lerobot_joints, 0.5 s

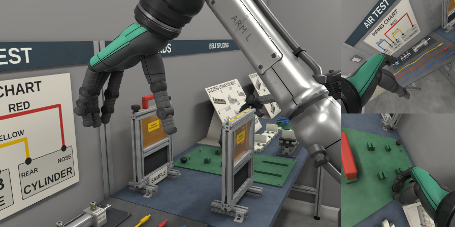R joints 81 58 -96 50 130 -52 -66, 581 -448 15, 0 0 -100, 76 65 0, 24, tips 15 25 124, 24 66 125, 6 63 125, -10 40 66, -21 40 59. L joints 9 78 42 109 83 -102 12, 380 460 359, 0 0 -100, -100 0 0, 96, tips 15 12 123, 21 -106 124, 4 -106 125, -13 -107 122, -28 -104 102. Torso joints 295. Base. Camera 105 806 465, 51 -83 -21, -85 -52 -2
{"right_j1.pos": 80.9, "right_j2.pos": 58.0, "right_j3.pos": -95.7, "right_j4.pos": 50.4, "right_j5.pos": 130.5, "right_j6.pos": -51.8, "right_j7.pos": -65.9, "right_grip.pos": 25, "right_thumb_x.pos": 15.3, "right_thumb_y.pos": 25.2, "right_thumb_z.pos": 124.1, "right_index_x.pos": 23.7, "right_index_y.pos": 65.8, "right_index_z.pos": 125.3, "right_middle_x.pos": 6.3, "right_middle_y.pos": 63.0, "right_middle_z.pos": 125.2, "right_ring_x.pos": -10.0, "right_ring_y.pos": 40.4, "right_ring_z.pos": 65.9, "right_little_x.pos": -21.2, "right_little_y.pos": 39.6, "right_little_z.pos": 59.3, "left_j1.pos": 8.8, "left_j2.pos": 78.2, "left_j3.pos": 41.7, "left_j4.pos": 109.5, "left_j5.pos": 83.5, "left_j6.pos": -101.5, "left_j7.pos": 11.6, "left_grip.pos": 100, "left_thumb_x.pos": 15.0, "left_thumb_y.pos": 12.0, "left_thumb_z.pos": 123.1, "left_index_x.pos": 21.1, "left_index_y.pos": -105.7, "left_index_z.pos": 124.2, "left_middle_x.pos": 4.0, "left_middle_y.pos": -106.2, "left_middle_z.pos": 125.3, "left_ring_x.pos": -12.6, "left_ring_y.pos": -106.9, "left_ring_z.pos": 121.5, "left_little_x.pos": -28.1, "left_little_y.pos": -104.4, "left_little_z.pos": 102.2, "t1.pos": 295.3, "forward.pos": 0.0, "left.pos": 0.0, "turn_left.pos": 0.0}

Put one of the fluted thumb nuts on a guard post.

{"right_j1.pos": 82.4, "right_j2.pos": 58.9, "right_j3.pos": -95.8, "right_j4.pos": 51.8, "right_j5.pos": 129.1, "right_j6.pos": -52.6, "right_j7.pos": -64.4, "right_grip.pos": 4, "right_thumb_x.pos": 15.2, "right_thumb_y.pos": 35.1, "right_thumb_z.pos": 122.5, "right_index_x.pos": 23.0, "right_index_y.pos": 60.2, "right_index_z.pos": 124.8, "right_middle_x.pos": 6.3, "right_middle_y.pos": 57.0, "right_middle_z.pos": 123.8, "right_ring_x.pos": -10.0, "right_ring_y.pos": 40.4, "right_ring_z.pos": 64.0, "right_little_x.pos": -21.2, "right_little_y.pos": 39.6, "right_little_z.pos": 58.3, "left_j1.pos": 8.9, "left_j2.pos": 78.2, "left_j3.pos": 41.7, "left_j4.pos": 109.5, "left_j5.pos": 83.5, "left_j6.pos": -101.6, "left_j7.pos": 11.6, "left_grip.pos": 100, "left_thumb_x.pos": 15.0, "left_thumb_y.pos": 12.0, "left_thumb_z.pos": 123.1, "left_index_x.pos": 21.1, "left_index_y.pos": -105.7, "left_index_z.pos": 124.2, "left_middle_x.pos": 4.0, "left_middle_y.pos": -106.2, "left_middle_z.pos": 125.3, "left_ring_x.pos": -12.6, "left_ring_y.pos": -106.9, "left_ring_z.pos": 121.5, "left_little_x.pos": -28.1, "left_little_y.pos": -104.4, "left_little_z.pos": 102.2, "t1.pos": 295.2, "forward.pos": 0.0, "left.pos": 0.0, "turn_left.pos": 0.0}
